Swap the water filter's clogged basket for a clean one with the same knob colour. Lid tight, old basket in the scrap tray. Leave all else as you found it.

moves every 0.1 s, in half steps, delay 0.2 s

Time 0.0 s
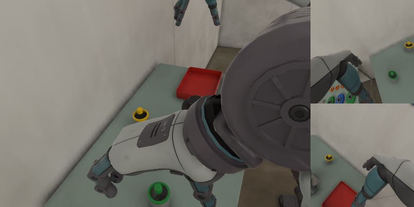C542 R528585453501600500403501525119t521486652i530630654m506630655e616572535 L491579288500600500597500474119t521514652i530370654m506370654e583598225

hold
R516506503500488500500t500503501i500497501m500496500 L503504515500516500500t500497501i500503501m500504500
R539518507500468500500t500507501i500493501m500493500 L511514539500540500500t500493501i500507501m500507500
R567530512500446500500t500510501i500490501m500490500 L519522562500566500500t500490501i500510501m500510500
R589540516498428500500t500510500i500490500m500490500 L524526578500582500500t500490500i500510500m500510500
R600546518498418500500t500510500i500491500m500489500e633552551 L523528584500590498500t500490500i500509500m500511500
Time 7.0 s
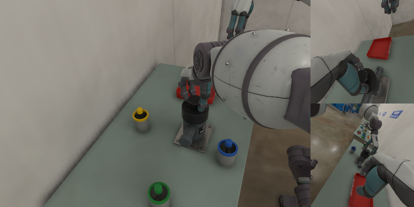C542 R571604460500600500443500418040t522528653i530588655m506588654e666589550 L519625388501600500547499412045t521476653i530410654m505412654e562538260

L501502504498434502500e469534513
L501502504498426502500e457544525
L501502504498418502500e443550543
L499502504498406502500e434540569
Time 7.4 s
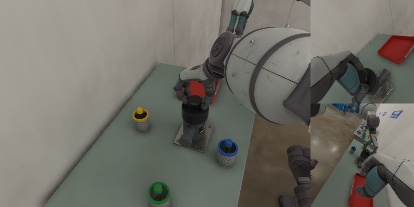C542 R571604460500600500443500418040t522528653i530588655m506588654e666589550 L519625388501600500581500441045t521476653i530410654m505412654e556544261

L499502504498396502500
L499500506498390502500e440494619
L499500506496388501500
L497500504496388499500e457484626
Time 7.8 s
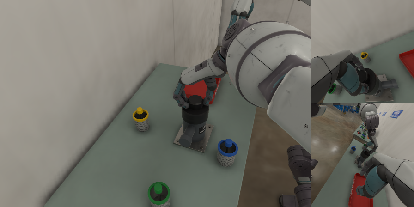C542 R571604460500600500443500418040t521528653i530588655m506588654e666589550 L519625388501600502600499506045t521476653i530410654m505412654e544548278

L497500504496388499500
L497500504494386499500e482466611
L498500502494400499500e501446596
L498500502496440501500
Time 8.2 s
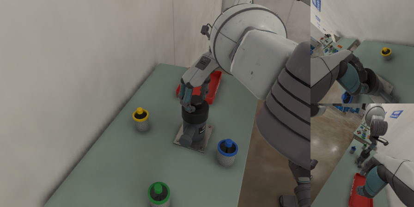C542 R571604460500600500443500418040t521528653i530588655m506588654e666589550 L519625388500600502565498576045t521476653i530410654m505412654e538545300

L498500502
hold
hold
L500500500500500500500
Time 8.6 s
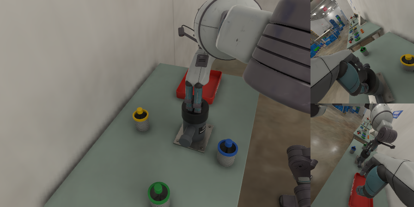C542 R571604460500600500443500418040t521528653i530588655m506588654e666589550 L519625388500600500533500594045t521475653i530409655m505411654e538540307

hold
hold
hold
L498500502500502500500t503479496i499514497m501506498
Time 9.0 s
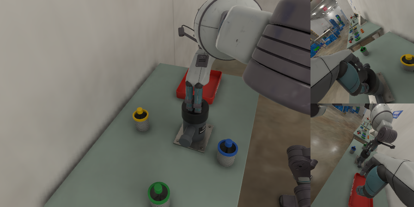C542 R571604460500600500443500418040t521528653i530588655m506588654e666589550 L519625388500600500533500594045t522476653i530409655m505411654e538540307

L496500501498504500500t501493499i499505499m501502499
L496500501500508500500t500501500i500499500m500499500
L496498501500512500500
L498498500500528500500m500499500
L500498500500552500500t501500500i500499500
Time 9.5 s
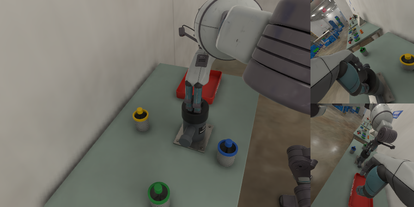C542 R571604460500600500443500418040t521528653i530588655m506588654e666589550 L519625388500600500537500593048t522477653i530407655m505410654e539540306

L502496500500580498500t500502500i500497500m500498500e517496442
L502496500500602498500t499506500i500494500m500492500
L502498500502614500500i500496500m501492500e521538386
L502500498504616501500t499502500m501496500
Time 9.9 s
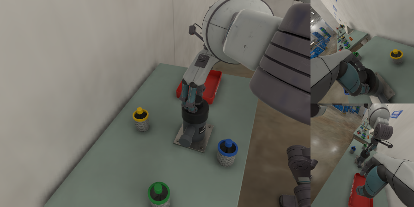C542 R571604460500600499443500418040t521528653i530588655m506588654e666589550 L519624389501600499572500569052t522479653i530405655m505408654e541540295

L502502498502612500500
L502500498502608500500
L502500500504600499500e543558390
L502500498504594499500
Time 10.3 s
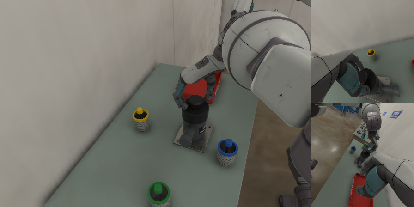C542 R571604460500600500443500418040t521528653i530588655m506588654e666589550 L519624389500600498600500495060t521482653i530402655m505402654e547552271

L500500498504588499500e538542424
L500500498504582499500
L500500498504576499500
L500500500502572498500
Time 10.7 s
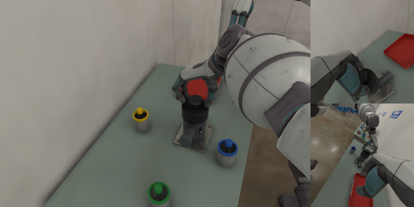C542 R571604460500600500443500418040t521528653i530588655m506588654e666589550 L520624389499600499576500435060t521482653i530402655m506402654e554560256

L498500500502570498500
L498500500503572496500e488550498
L498500498501572496500
L500502498500576498500
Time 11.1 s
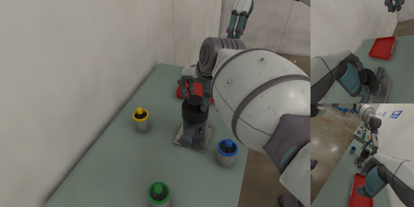C542 R571604460500600500443500418040t521528653i530588655m506588654e665589550 L520624388499600500533500406060t521482653i530402655m506402654e554568253

L500500500500580498500
L500500500500584498500e461530546
L500500500501594496500
L500500500498604498500e444522585
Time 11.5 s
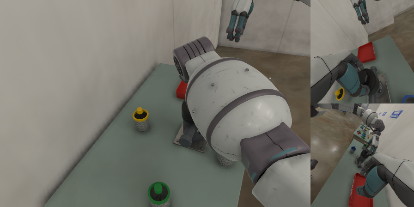C542 R571604460500600500443500418040t521528653i530588655m506588654e666589550 L520624388499600500479500402060t521482653i530402655m506402654e548576259

L498502502498612498500e441512601
L498500502498614498500
L500500502496616497500e451490611
L500500502496616499500e457484612
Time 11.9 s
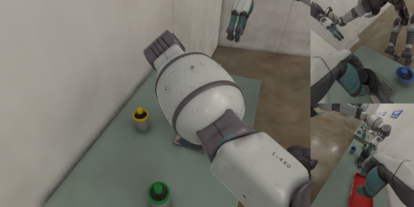C542 R571604460500600500443500418040t521528653i530588655m506588654e666589550 L519624388499600501418500443060t521482653i530402655m506402654e537580277

L500500502496616499500e466472606
Re498506500 L500502502496616499500e482432596
L498498502498616502500e498384589
L500496500498612502500e511376575
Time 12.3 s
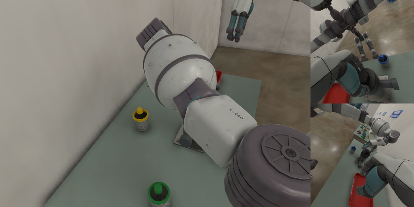C542 R571605460500600500443500418040t521528653i530588655m506588654e665590550 L519625388500600502402500521060t521482653i530402655m506402654e530573297

Re504496501 L502498498496576501500
hold
hold
hold
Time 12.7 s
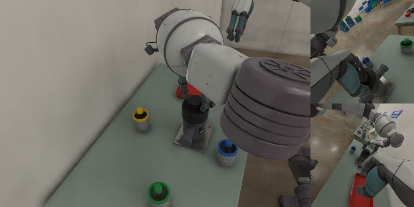C542 R572604461500600500443500418040t521528653i530588655m506588654e666589550 L519624388500600501435500576060t521482653i530402655m506402654e532558306

L500500500t500497500i499501500m500501500e503486505
L502500500500496500500t500494500i499505500m500505500e508474503
Le508474503
L500500500500494500500t500495500i500505500m500505500e506482503
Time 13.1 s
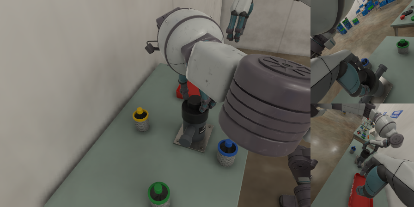C542 R571604460500600500443500418040t521528653i530588655m506588654e666589550 L519625388500600500435500576058t521481653i530403655m506402655e532555307

L498502500500494500500t500501500i500505500m500505500e504488503
L500502500500490500500i501500500m500505500
L500500500500474500500t500499500i500501500m501500500
L500500500500450500500t501489499i500507499m500502499e504500480
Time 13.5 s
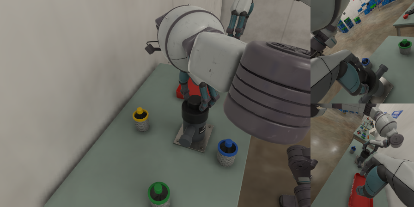C542 R571604460500600500443500418040t521528653i530588655m506588654e666589550 L519625388500600500431500573049t521478653i530408655m506409655e533552307

L500502500500420500500t502479496i499514497m500506498
L500500498500398500500t503472494i499518496m500509497
L502500498502388500500t503474494
L502500498502384500500t503473494i500519496m500510498
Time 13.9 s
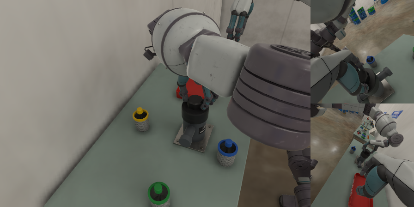C542 R571604460500600500443500418040t521528653i530588655m506588654e666589550 L519625388499600499407500537046t521476653i530409654m506410654e534554300

L504500501502384500500e529540387
L502500500502384500500
L502500500504384501500e551508389
L502502500504386501500e561480397
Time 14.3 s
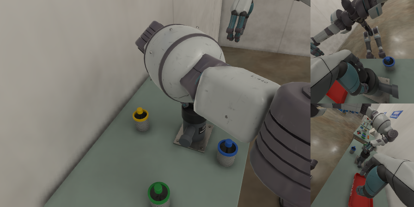C542 R571604460500600500443500418040t521528653i530588655m506588654e666589550 L519625388499600498409499458045t520476653i531410654m505411654e540560279

L502502500504394501500
L502502500502402500500e559458434
L502502500502414500500
L502500500502430502500e545442474
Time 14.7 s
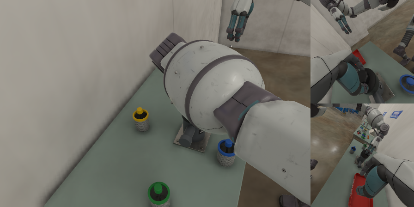C542 R571604460500600500443500418040t521528653i530588655m506588654e666589550 L519624388500600499466499406045t520476653i531410654m505411654e552554262

L502500500502440502500
L502502500500444502500t505472493m501508498
L502502500500446502500e528448505
L504502503500446502500e516472501
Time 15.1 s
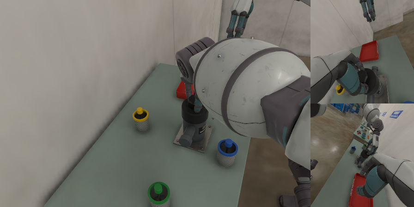C542 R571604460500600500443500418040t521528653i530588655m506588654e666589550 L519624388501600500516500401045t520476653i531410654m505411654e560542259

L504502501500446502500e506492499
L502502500500446502500e498502502
L502502502498444502500e487514506
L502502502498436500500e476528510
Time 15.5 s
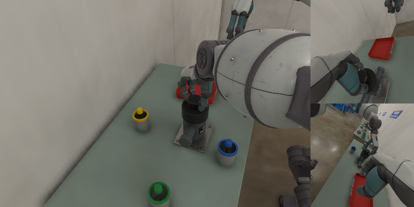C542 R571604460500600500443500418040t521528653i530588655m506588654e666589550 L519624388500600500552500414045t520476653i531410655m506411654e562538259

L502502502498428502500e464536520
L502502502498420502500e451542536
L500502502498408502500e434552559
L500500502498396500500e431530589
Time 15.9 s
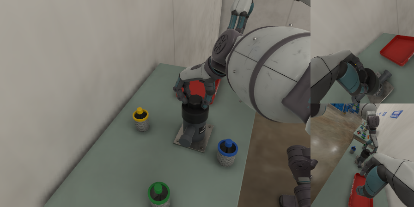C542 R571604460500600500443500418040t521528653i530588655m506588654e665589550 L519624388500600500585500448045t520476653i531410655m506411654e555545262

L499500504498388500500
L499500504496386501500e450466631
L500500502496384501500e461458633
L500500502496384499500e473460627
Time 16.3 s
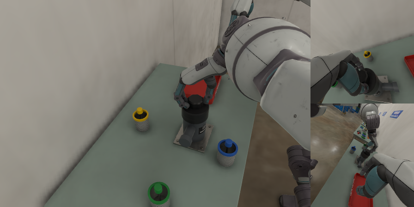C542 R571604460500600500443500418040t521528653i530588655m506588654e665589550 L519624388501600502598499520045t521476653i531410655m506411654e543547282

L498500502496384499500t506472494i498518496e477474612
L500500500496392499500e485482593
L500500502496430499500e494484556
hold
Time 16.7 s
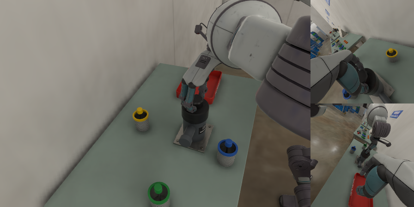C542 R571604460500600500443500418040t521528653i530588655m506588654e665589550 L519624388500600501552499585045t521476653i530410655m506411654e539541304

hold
L498500500
hold
hold
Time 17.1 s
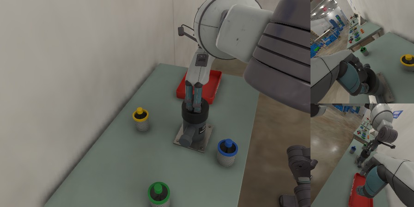C542 R571604460500600500443500418040t521528653i530588655m506588654e666589550 L519624388500600500534500594045t522476653i530410655m505411654e539540307

Lt502486498i499509499m500504499
L498500500500504500500t500501500i500501500m500501500
L498500500500506500500i500499500m500499500
L500498500500512500500
L500498502500530500500t500499500i500499500m500499500
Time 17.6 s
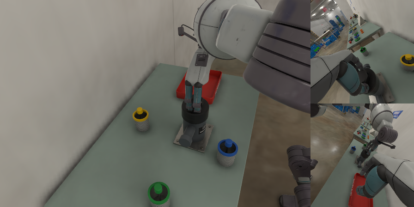C542 R571604460500600500443500418040t521528653i530588655m506588654e666589550 L519624388500600500535500594048t522478653i530409655m505411655e539540306

L500498502500552500500t500501500i500499500m500499500e510494469
L502498500500578500500t500504500i500495500m500495500
L502496500502600500500t499506500i500494500m501491500e524502413
L502498500502614498500t499503500i500496500m501493500e521538384
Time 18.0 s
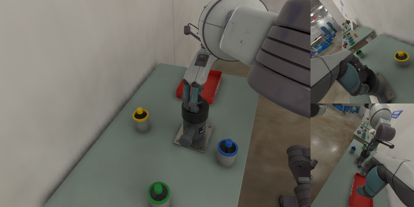C542 R571604460500600500443500418040t521528653i530588655m506588654e666589550 L519624388500600500559500581051t522479653i530407655m505408655e540539300

L502498498502616498500m501498500e522566368
L503502496502612500500t500499500
L500502498504606501500e541558375
L502500500504600499500
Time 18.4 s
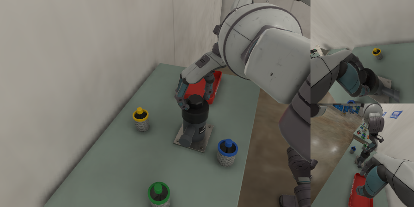C542 R571604460500600499443499418040t521528653i530588655m506588654e666589550 L519623389501600499599499514061t521483653i530402655m506401655e545549276

L502500500504594499500e542552406
L500500498504588499500
L500500498504580499500e528538446
L500500498504576499500
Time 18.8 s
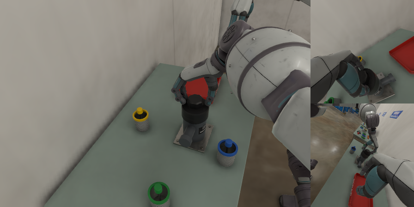C542 R571604460500600500443500418040t521528653i530588655m506588654e666589550 L520624389500600498585499447060t521482653i530402655m506402655e553558258

L500500500503572496500
L498500500503572496500
L498500500503572496500e488552498
L498500500502572498500
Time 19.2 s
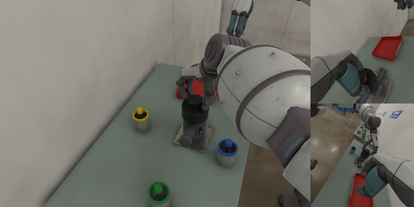C542 R571604460500600500443500418040t521528653i530588655m506588654e666589550 L520623388499600499545499411060t521482653i530402655m506402655e555565253

L500502498500574498500
L500500500500580498500
L500500500501584496500e461526546
L500500500499594496500
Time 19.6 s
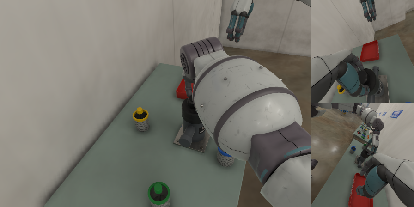C542 R571604460500600500443500418040t521528653i530588655m506588654e665589550 L520623388499600500494500400060t521482653i530402655m506402655e550575256

L500500500498604498500e444520585
L500502502498612498500
L498500502498614498500e444512608
L500500502496616497500e451486613
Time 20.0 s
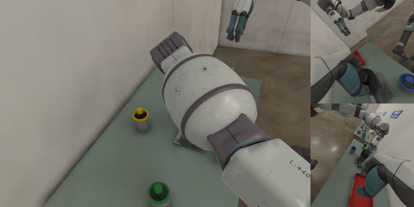C542 R571604460500600500443500418040t521528653i530588655m506588654e665589550 L520624388499600501424500435060t521482653i530402655m506402655e540579271

L500498502496616499500e460478609
L500498502496616499500e466474608
Re500500500 L500500502496616499500e480434596
L498502502496616501500e498386589
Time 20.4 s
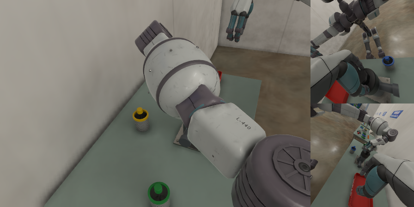C542 R571604460500600500443500418040t521528653i530588655m506588654e666589550 L519624388499600502400499501060t521482653i530402655m506402655e531577292

L500498502496610501500e510376577
L502496500496574501500
Le504470521
L499502496498506500500
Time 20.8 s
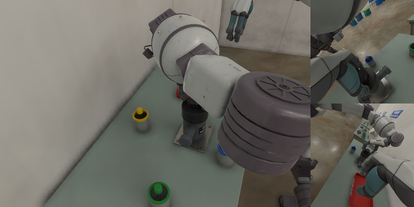C542 R571604460500600500443500418040t521528653i530588655m506588654e666589550 L519624388500600501430500572060t521482653i530402655m506402655e532558306

L496500497
hold
hold
hold
